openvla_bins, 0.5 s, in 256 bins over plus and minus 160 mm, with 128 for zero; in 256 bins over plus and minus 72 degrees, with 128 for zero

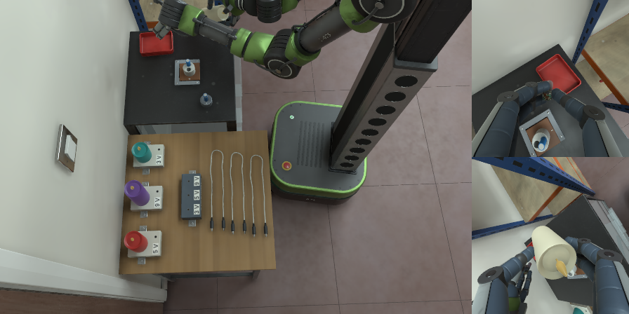R -61 -478 1346, -48 1 88, 71 59 38, 44, tips 0 -31 145, 12 30 146, -12 29 146. L -247 -428 1366, -49 14 86, 55 -72 43, 3, tips 0 9 145, 12 -9 146, -12 -11 147. Base. Camera 2139, -2 -35 -94

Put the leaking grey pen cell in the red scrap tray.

128 128 128 128 128 128 59 128 128 128 128 128 128 128 128 128 113 123 164 141 119 118 0 128 128 128 128 128 128 128 128 128 128 128 128
